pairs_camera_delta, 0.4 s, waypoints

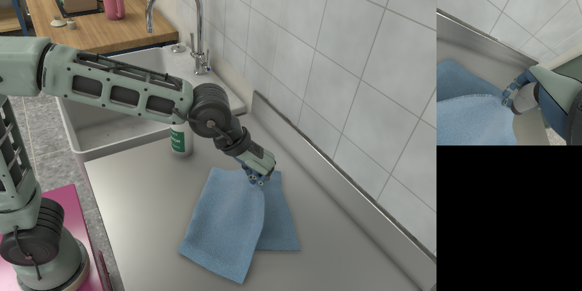R 84 76 768, -3 74 67, 99 9 -6, 0, tips 11 34 103, 16 47 104, 5 38 53, -9 36 47, -18 35 43. Camera 719, 3 -74 -67

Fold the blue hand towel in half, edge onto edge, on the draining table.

position x=+44 y=-33 z=+64 rotation rx=+0.4 ry=-14.7 rz=-13.8 thumb thumb_x=+5 thumb_y=+17 thumb_z=-7 index index_x=+0 index_y=-17 index_z=-8 middle middle_x=+0 middle_y=+0 middle_z=+1 ring ring_x=+0 ring_y=+0 ring_z=+0 little little_x=+1 little_y=-1 little_z=+1
